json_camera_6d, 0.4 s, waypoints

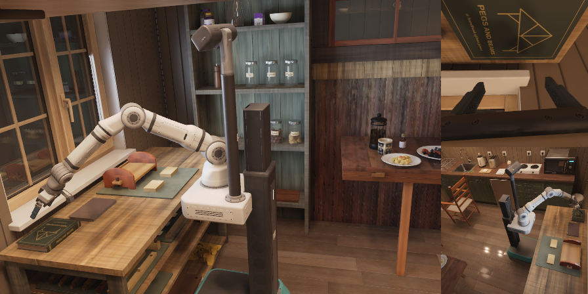R -777 272 1629, -56 73 39, -19 34 -92, 100. Base. Camera 839, -7 -95 -31
{"arm": {"position": [-0.777, 0.272, 1.629], "rotation": [0.805, 0.591, 0.058, -0.186, 0.343, -0.921], "gripper": 0.100}, "base": [0.000, 0.000, 0.000]}

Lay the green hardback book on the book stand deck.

{"arm": {"position": [-0.818, 0.323, 1.656], "rotation": [0.800, 0.599, -0.036, -0.275, 0.313, -0.909], "gripper": 0.100}, "base": [0.000, 0.000, 0.000]}
